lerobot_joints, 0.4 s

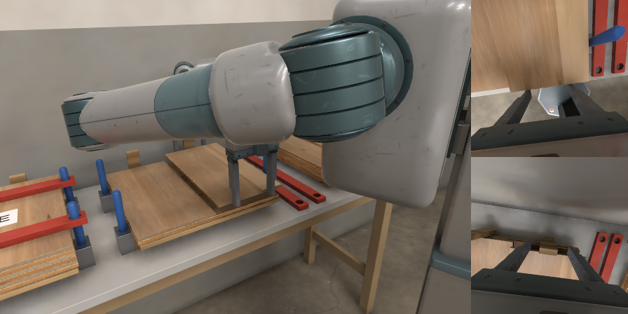R joints 82 28 -89 73 -98 85 -111, 730 -196 105, 2 -1 -100, -40 -92 0, 96. L joints 78 9 -95 128 -103 92 96, 349 -31 103, -3 1 -100, -40 -92 0, 96. Torso joints 681. Base. Camera -54 589 524, 55 -74 -39, -81 -59 -2
{"right_j1.pos": 81.5, "right_j2.pos": 27.5, "right_j3.pos": -88.7, "right_j4.pos": 72.9, "right_j5.pos": -98.0, "right_j6.pos": 84.8, "right_j7.pos": -111.1, "right_grip.pos": 75, "left_j1.pos": 77.5, "left_j2.pos": 9.3, "left_j3.pos": -95.3, "left_j4.pos": 128.0, "left_j5.pos": -102.6, "left_j6.pos": 91.7, "left_j7.pos": 95.8, "left_grip.pos": 75, "t1.pos": 680.8, "forward.pos": 0.0, "left.pos": 0.0, "turn_left.pos": 0.0}

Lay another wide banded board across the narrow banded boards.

{"right_j1.pos": 79.7, "right_j2.pos": 26.3, "right_j3.pos": -89.0, "right_j4.pos": 70.2, "right_j5.pos": -97.8, "right_j6.pos": 83.6, "right_j7.pos": -112.6, "right_grip.pos": 75, "left_j1.pos": 75.9, "left_j2.pos": 9.7, "left_j3.pos": -97.3, "left_j4.pos": 126.6, "left_j5.pos": -107.2, "left_j6.pos": 90.8, "left_j7.pos": 94.8, "left_grip.pos": 75, "t1.pos": 681.0, "forward.pos": 0.0, "left.pos": 0.0, "turn_left.pos": 0.0}
